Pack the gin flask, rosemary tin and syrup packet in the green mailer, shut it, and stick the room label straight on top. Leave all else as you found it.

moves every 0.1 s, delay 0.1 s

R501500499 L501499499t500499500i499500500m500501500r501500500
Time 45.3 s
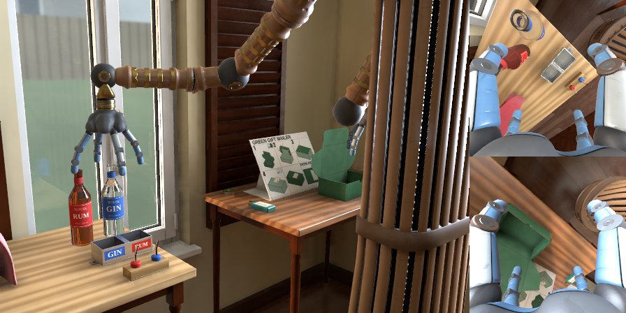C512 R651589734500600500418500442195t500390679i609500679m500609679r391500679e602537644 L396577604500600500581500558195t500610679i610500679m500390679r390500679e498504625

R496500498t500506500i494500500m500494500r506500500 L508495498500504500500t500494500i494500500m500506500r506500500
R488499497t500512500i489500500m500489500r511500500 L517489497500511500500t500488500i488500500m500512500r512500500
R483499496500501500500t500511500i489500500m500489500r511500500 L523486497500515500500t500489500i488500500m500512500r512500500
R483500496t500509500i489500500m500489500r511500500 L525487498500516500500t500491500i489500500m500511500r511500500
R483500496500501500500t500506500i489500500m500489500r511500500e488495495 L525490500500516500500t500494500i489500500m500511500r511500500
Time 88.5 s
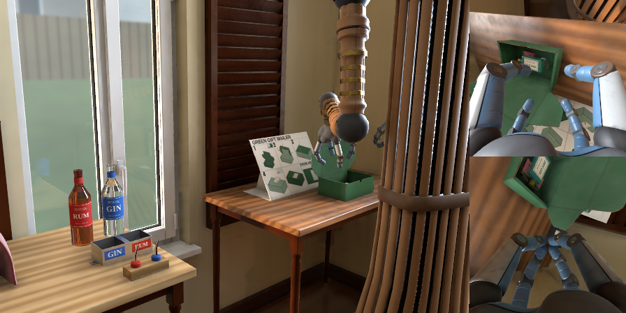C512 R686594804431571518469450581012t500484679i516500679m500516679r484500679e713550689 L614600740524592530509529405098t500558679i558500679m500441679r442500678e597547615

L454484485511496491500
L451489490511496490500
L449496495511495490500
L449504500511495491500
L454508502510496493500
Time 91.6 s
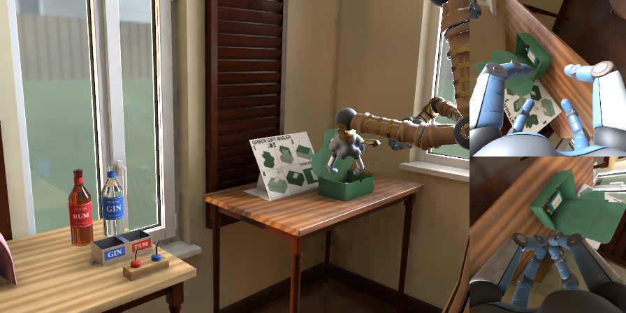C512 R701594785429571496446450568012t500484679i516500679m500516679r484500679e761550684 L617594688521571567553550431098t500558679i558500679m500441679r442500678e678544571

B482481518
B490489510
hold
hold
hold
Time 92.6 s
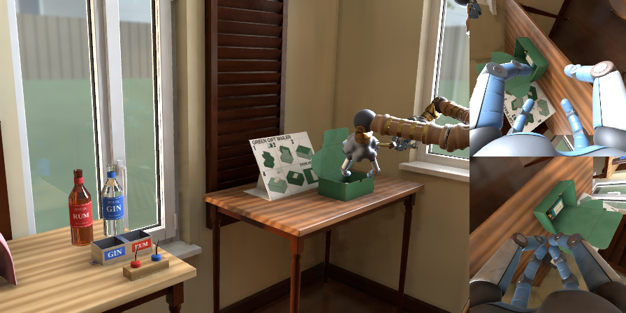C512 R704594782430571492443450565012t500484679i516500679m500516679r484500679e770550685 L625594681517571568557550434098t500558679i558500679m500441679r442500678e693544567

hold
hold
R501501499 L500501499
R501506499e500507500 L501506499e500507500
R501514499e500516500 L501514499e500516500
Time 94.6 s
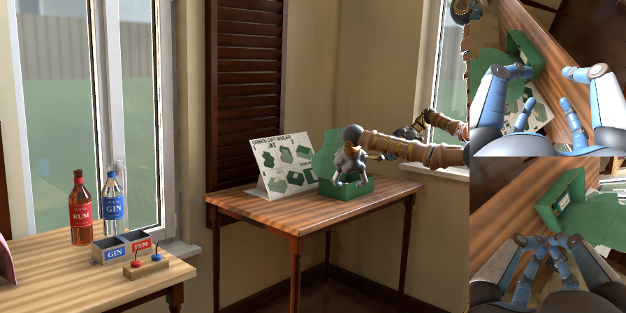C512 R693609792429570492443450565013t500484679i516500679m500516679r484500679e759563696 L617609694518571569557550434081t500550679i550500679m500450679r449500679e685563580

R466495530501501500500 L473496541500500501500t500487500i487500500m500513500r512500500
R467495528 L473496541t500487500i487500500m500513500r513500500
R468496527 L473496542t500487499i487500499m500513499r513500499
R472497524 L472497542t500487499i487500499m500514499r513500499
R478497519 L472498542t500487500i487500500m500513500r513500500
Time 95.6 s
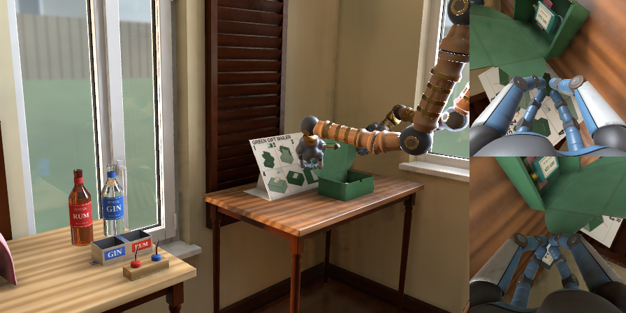C512 R668607816430571493443450565013t500484679i516500679m500516679r484500679e739553719 L588607742519571568556550434016t500518679i518500679m500482679r481500679e656559627

R500499499 L497499503t500498499i496500499m500504499r503500499
Lt500495497i492500496m500508496r507500496
Lt500491495i486500492m500514492r513500492
Lt500502502i503500502m500497502r499500502
Lt500504503i505500503m500495503
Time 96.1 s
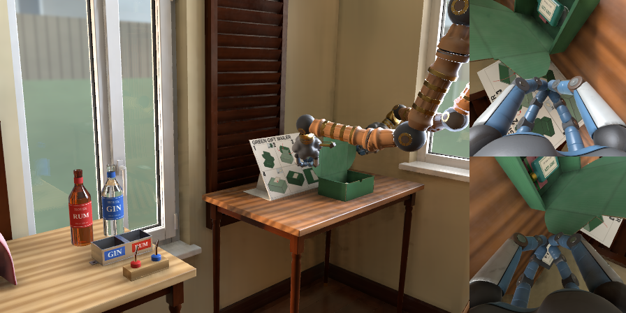C512 R668607816430571493443450565013t500484679i516500679m500516679r484500679e739553719 L586607746518571568556550434004t500512676i511500676m500489676r488500675e654557631

hold
R501499499 Lr498500501
hold
R501499499
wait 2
R495499495500501500500t500505500i495500500m500495500r505500500 L506500506t500495500i495500500m500505500r505500500
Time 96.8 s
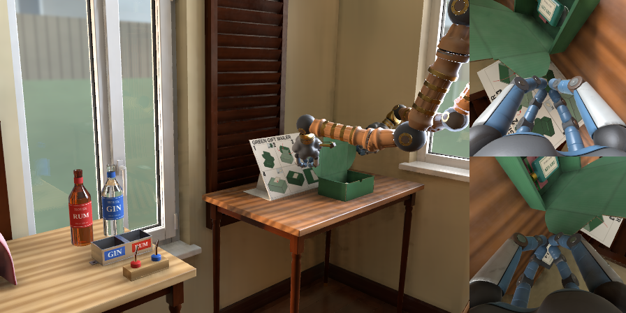C512 R668607817430571493443450565013t500484679i516500679m500516679r484500679e739553719 L586607746518571568556550434012t500516679i516500679m500484679r484500679e654558631

R489500490 L511501512
R489500489t500506500i495500500m500494500r505500500 L512500510t500494500i495500500m500505500r506500500
R494500490t500506499i496500500m500494499r506500499 L511500505t500494500i496500501m500506500r506500500
R499500487t500506499i498500501m501492498r506500499 L513500500t500494499i498501502m501507499r507500499
R502500485t500504498i503499501m501494497r503500498 L514500496t500495498i502502502m502507497r505500498
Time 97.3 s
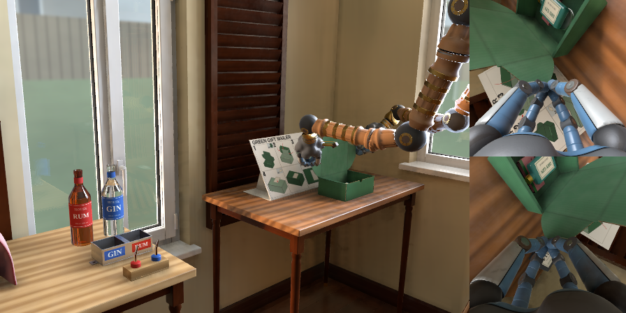C512 R665607814430571494444450566007t500488680i507501677m499514681r488500680e739554716 L589607750517571568556550434007t500512680i506498676m498485681r487500680e655558631

R503500484t500506497i500499500m501489495r508500496 L515500494t500492496i500502500m502512494r510500495
R503501483m502488494 L516501494i501501500
R502501483 L517501496r510500495
R501501481m502489494 L519501496t500493496
R500500477 L523501497
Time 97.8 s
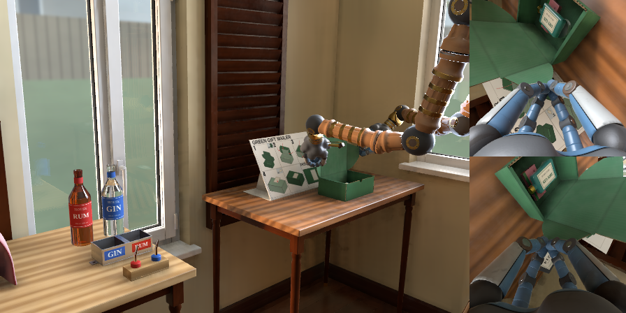C512 R667607807429571494444450566006t500488680i506502676m498514682r489500680e743557710 L596607746517571569556550434006t500511681i505498677m498485682r488500681e659560625

R499501472t500506497i500501500m502490495r508500496 L528501499t500494496m502511494
R494501470t500505497 L530501502i500500499
R490501471m501490495 L530501506
R485501473 L527501512i500499500m501510495
R481501476t500505497i499501499r507500496 L525501516t500494497
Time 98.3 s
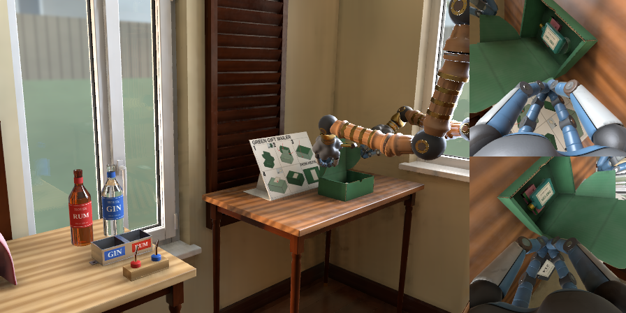C512 R665607793430571494444450566006t500488680i507502677m498514682r489500680e750561699 L609607746517571568556550434006t500512680i506498676m498486682r489500681e665562618

R478500481i499501499 L521499520
R477499483m501491495 L518499522r508499496
R478499488 L514499520m501509495
R482498491i499500499 L510498516t500495497i500500499
R491493495 L505493508
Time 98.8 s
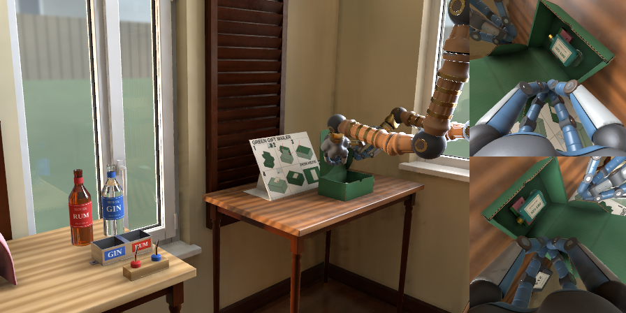C512 R653607784430571494444450566006t500488680i507502677m498513681r489500680e751562696 L620607756517571568556550434006t500512680i506498677m497486681r489500681e666562621

R501487498 L501486499
R507476499t500504497i499500500m500492496 L500475492
R508465499500500499500 L499465490499500500500m500508496
R504458500501500495500i500500499 L499459495495500501500i500501500
R498456502501499491500r506501497e473493512 L499456502491501502500
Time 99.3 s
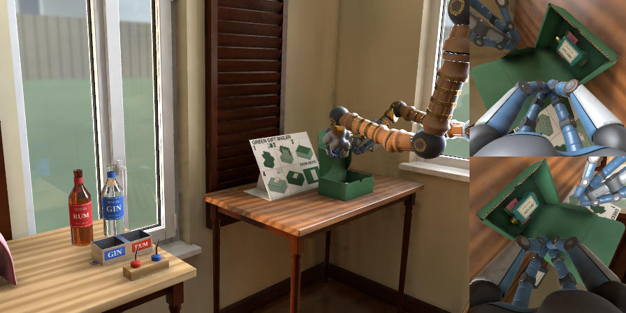C512 R653597783430571494444450566006t500487680i507501677m498513681r489499680e750562696 L621597756517571568556550434006t500512680i507498676m498486681r489500681e666562622

R492454502501499486500 L498454509487501503500
R485453502502500483500 L498453514484500503500t500495497r507499496e485480555
R483456505502500483500 L497456517483500503500
R482461507502499485500t500500499i507500502m499496498r503501499 L494461519485500503500m499508496
R480472514501500490500t500503499i504500502r504501499 L487473521490500502500i500501500
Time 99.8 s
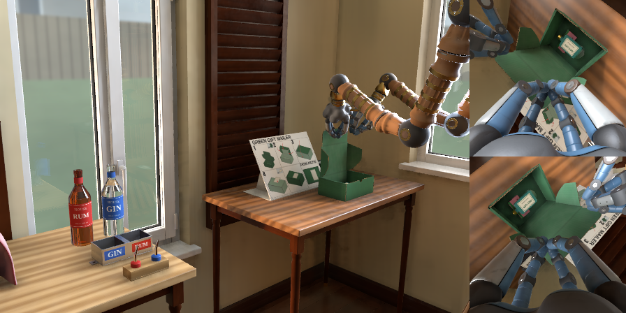C512 R648574785449586496433464565006t500488680i508502676m498513681r489500680e732555705 L620574761513586550553536423006t500512680i507498676m498486681r489500680e661554643

R477484520500500495500t500503499 L482484523495500501500
R477493523t500503500i502500502 L478494523498500501500r507498496
R479499521t500503499i500500501 L479500521t500496497
R488509513i499499501 L487508513m499507496
R497515504i497499500m499499498 L497514503
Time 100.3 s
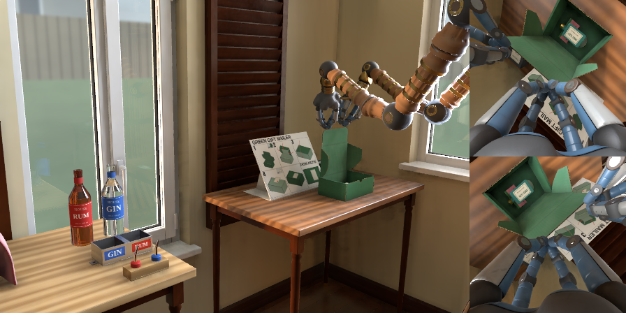C512 R637567796458591495429471564006t500488680i513502679m498513681r489500681e717544718 L611567774511591541552530420007t500512680i507498676m498486681r489500680e652542661

R507513493i496499500 L507513492
R514507484i496499500 L514508484i501500500
R518504479i495499499m499500499 L518505480
R519505478t500501497i496499497m499496497r506501496 L519505479500500500500
R518507480t500502497i496499496m499494496r507500495 L518507480t500502500i508500503m499502499r503499499
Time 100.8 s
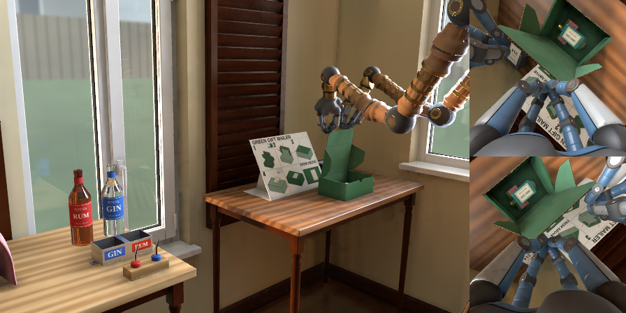C512 R641573792458590496430470564007t500488680i511501680m498515680r489500681e722549713 L614572770510591541552530420007t500513679i507498676m498486681r489500680e655547656

R516510481m499494497r507500496 L517511481t500499500i505501503m499504499
R514515483 L515515483t500499500i505500503
R512518486r506501497 L512519486i501501501
R510522488t500502499 L510523489t500499500i499501500
R508525491 L508525490i498501500
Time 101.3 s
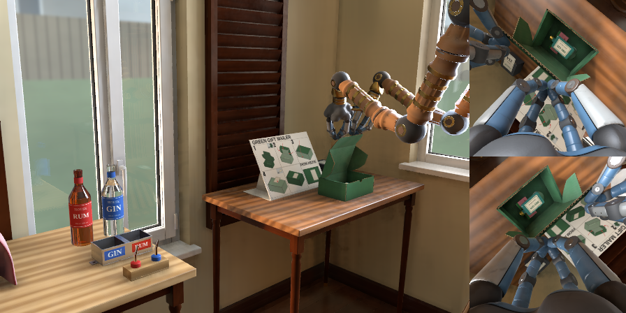C512 R649579783458590496430470564006t500488678i510501678m498514679r490500679e732555705 L622579760510591541552530420007t500512680i513498678m498486682r489500681e661553645

R506525494 L506525493t500498499i498501500
R504525495t500503498i494500497m499494496r508501496 L504526495t500499500i497501500
R501526497t500506496i489500494m499488493r513501492 L502527498i497501500
R499525500m499489493r512501493 L499526501t500498500i496501500m500505498
R496525503t500501499i497500499m498497499r504501498 L497529503t500499498i497500498m499504497r504499497
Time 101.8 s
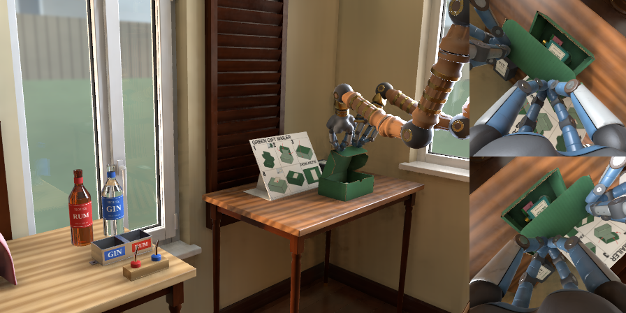C512 R651592780457590496430470564005t500488678i510501678m500513678r492500678e738558701 L625591757510590542552531420005t500512680i512499680m499488681r490500680e663556639

R493522507m499498499r504501498 L494525507t500494496i491500494m499511494r511499494
R495510505r504501498 L495513506t500489493i485500490m499517490r518499490
R498503502i497500498 L497503502t500488493i484500490m499519489r519499489
R498489501 L498489501
R497477503 L497477502t500491495i489500493m500514492r514499492
